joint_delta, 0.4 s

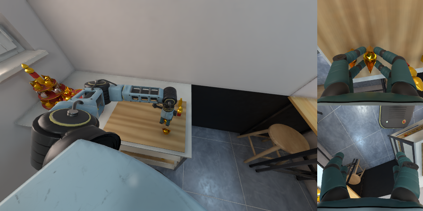R joints 137 102 -112 134 -80 113 126, 300 -369 1061, 0 0 -100, 0 100 0, 112, tips 19 -66 131, 19 66 131, -19 66 131, -19 -66 131. L joints 50 52 -71 112 -118 86 69, 409 196 821, 1 0 -100, 98 20 1, 15, tips 18 15 131, 19 -16 130, -19 -16 131, -19 16 131. Torso joints 702. Base. Head 36 52. Camera 114 43 1395, 50 36 -79, 59 -81 0

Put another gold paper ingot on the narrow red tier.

R500500500500500500500500t500500500i500500500m500500500r500500500 L493691559604592483446499t500500499i500501500m500500500r500499500 B500500500 E500500
